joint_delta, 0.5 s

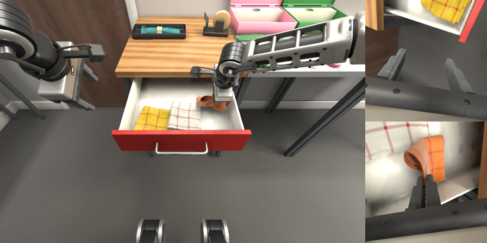R joints 98 26 -120 91 -106 55 -17, 541 -118 768, 37 0 -93, 93 1 37, 4. L joints 121 62 -121 128 -104 68 -21, 430 238 891, 43 0 -90, -90 -1 -43, 70. Torso joints 306. Base. Head 0 52. Camera 115 0 1172, 62 0 -79, 0 -100 0

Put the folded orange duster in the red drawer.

R483502498508518505495497 B500500500
